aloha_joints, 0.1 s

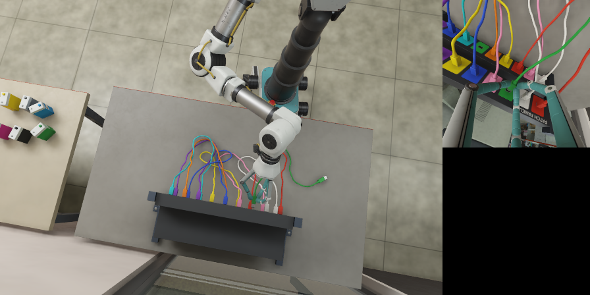R joints 36 33 -47 107 19 -86 -34, 682 -211 182, 58 -9 -81, 16 99 0, 7, tips 0 -19 198, 6 2 198, -4 2 197. Torso joints 543. Base. Camera 712 -332 1218, -20 -1 -98, -3 100 0
[0.621, 0.578, -0.821, 1.867, 0.323, -1.501, -0.585, 0.04, 0.000, -0.019, 0.198, 0.006, 0.002, 0.198, -0.004, 0.002, 0.197, 0.543, 0.000, 0.000, 0.000]

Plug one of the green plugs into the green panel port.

[0.637, 0.569, -0.819, 1.836, 0.333, -1.490, -0.592, 0.05, 0.000, 0.001, 0.192, -0.005, -0.014, 0.190, 0.006, -0.015, 0.190, 0.543, 0.000, 0.000, 0.000]
